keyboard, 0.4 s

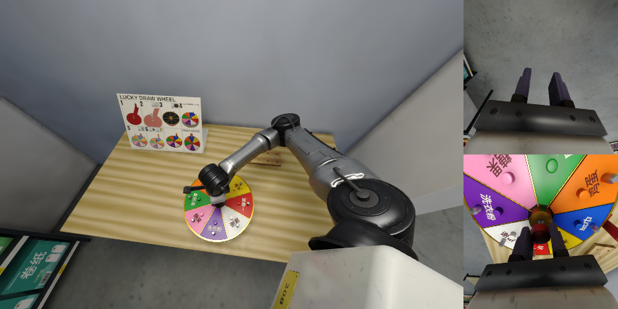R -57 615 202, -1 100 0, -25 -1 97, 31. L -351 549 -232, 0 100 0, 100 0 -6, 34. Base. Head -56 57. Camera 736, 0 83 55, 100 0 0

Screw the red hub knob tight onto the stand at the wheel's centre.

R> f3 x31
